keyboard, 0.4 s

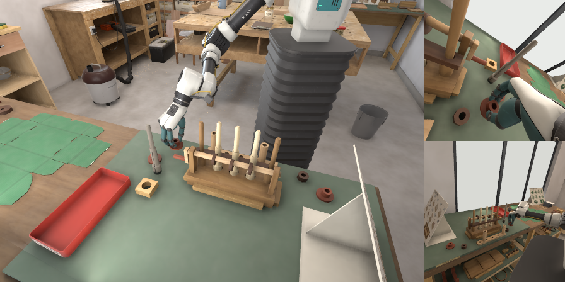R -127 532 629, 0 100 0, -64 0 -77, 20, tips 15 29 124, 24 63 125, 6 65 125, -10 41 58, -22 41 52. Base. Camera 607, 0 65 76, 100 -1 0

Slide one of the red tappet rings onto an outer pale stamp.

> d30 r83 s23 x14 thumb 0 -1 0 index 0 2 0 ring 0 0 3 little 1 -1 2
